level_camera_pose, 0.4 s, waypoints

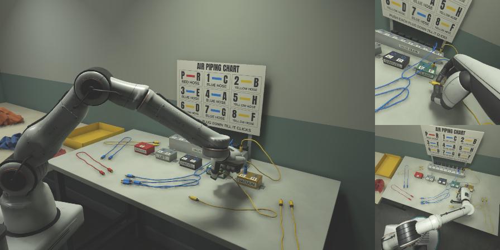R 141 538 1032, -9 94 34, 63 -20 75, 0, tips 25 51 154, 26 79 156, 9 64 89, -14 61 79, -31 60 72. Base. Camera 596, 0 30 95, 100 -1 0
R535635508491594534563480575000t500500500i500500500m500500500r500500500l500500500 B500500500

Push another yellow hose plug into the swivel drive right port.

R530630518506595531525469592000t502515493i503486493l501500500
